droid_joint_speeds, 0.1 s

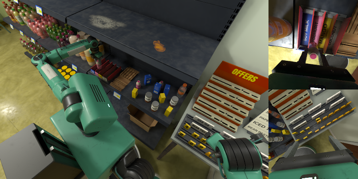R joints 132 85 -80 132 -73 113 -120, 357 -409 372, 41 -9 -91, -21 -98 0, 110. L joints 79 93 -75 106 92 -94 22, 433 590 130, 0 0 -100, 16 -99 0, 37. Torso joints 440. Base. Camera 40 -248 916, 43 41 -81, 71 -70 2

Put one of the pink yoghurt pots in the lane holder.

[0.00, 0.00, 0.00, 0.00, 0.00, 0.00, 0.00, 0.00, 0.00, 0.00, 0.00, 0.00, 0.00, 0.00, 0.00, 0.70, 0.000, 0.000, 0.000, 0.00]
